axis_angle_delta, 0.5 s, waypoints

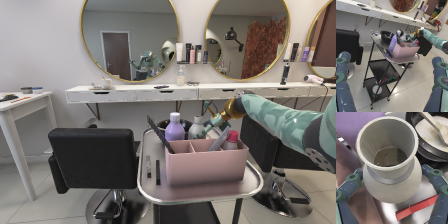R 302 -503 927, 70 25 -67, 35 -94 1, 58, tips 0 -34 96, 0 35 97. L 332 114 1131, 20 -98 -7, -94 -21 27, 83, tips 0 50 96, 0 -49 97. Camera 88 -74 1154, 59 -74 -31, -78 -62 0

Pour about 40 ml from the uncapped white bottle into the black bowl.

right position: -0.2 -0.1 1.0; gripper: 7.0; thumb: 0.0 -0.7 0.0; index: 0.0 0.5 0.0
left position: 0.0 0.0 0.0; rotation: -0.73 -0.68 0.07 0.1
